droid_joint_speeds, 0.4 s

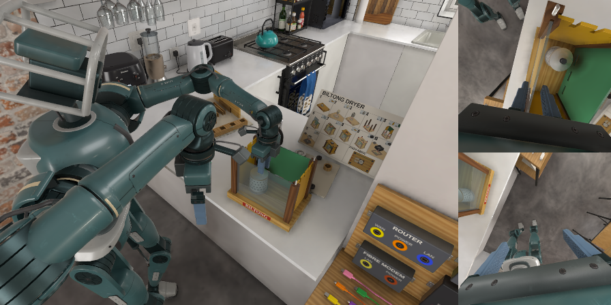R joints 149 46 -118 109 -48 96 -125, 357 -207 439, 0 0 -100, 0 -100 0, 110. L joints 102 19 -103 72 -77 85 12, 547 89 237, 0 1 -100, 63 78 0, 26. Torso joints 488. Base. Camera 402 -603 899, 3 76 -65, 100 -4 0

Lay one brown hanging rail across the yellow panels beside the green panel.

[0.00, 0.00, 0.00, 0.00, 0.00, 0.00, 0.00, 0.00, 0.15, 0.64, -0.01, 0.64, -0.07, 0.06, -0.09, 0.80, 0.000, 0.000, 0.000, 0.000]
